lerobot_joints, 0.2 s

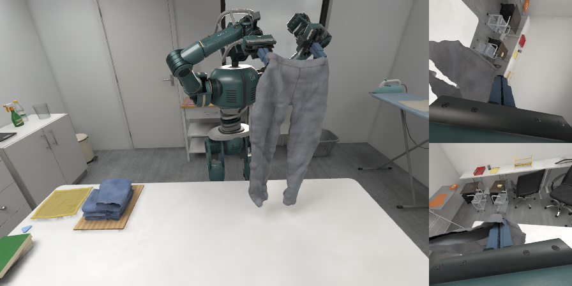R joints 125 25 -74 101 70 -100 -107, 485 -72 703, 84 -2 -54, -3 -100 -1, 2. L joints 151 39 -107 106 90 -74 -25, 490 144 705, 84 -3 -54, 54 -2 84, 2. Torso joints 494. Base. Camera 1161 -488 803, -85 26 -46, 32 95 -4
{"right_j1.pos": 124.6, "right_j2.pos": 25.3, "right_j3.pos": -74.0, "right_j4.pos": 101.4, "right_j5.pos": 70.3, "right_j6.pos": -100.3, "right_j7.pos": -107.3, "right_grip.pos": 2, "left_j1.pos": 151.1, "left_j2.pos": 38.8, "left_j3.pos": -107.1, "left_j4.pos": 105.7, "left_j5.pos": 89.7, "left_j6.pos": -73.6, "left_j7.pos": -24.6, "left_grip.pos": 2, "t1.pos": 493.9, "forward.pos": 0.0, "left.pos": 0.0, "turn_left.pos": 0.0}

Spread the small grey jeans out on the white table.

{"right_j1.pos": 124.7, "right_j2.pos": 25.3, "right_j3.pos": -73.9, "right_j4.pos": 101.5, "right_j5.pos": 70.2, "right_j6.pos": -100.4, "right_j7.pos": -107.3, "right_grip.pos": 1, "left_j1.pos": 151.2, "left_j2.pos": 38.8, "left_j3.pos": -107.2, "left_j4.pos": 105.8, "left_j5.pos": 89.6, "left_j6.pos": -73.7, "left_j7.pos": -24.5, "left_grip.pos": 0, "t1.pos": 494.0, "forward.pos": 0.0, "left.pos": 0.1, "turn_left.pos": 0.0}
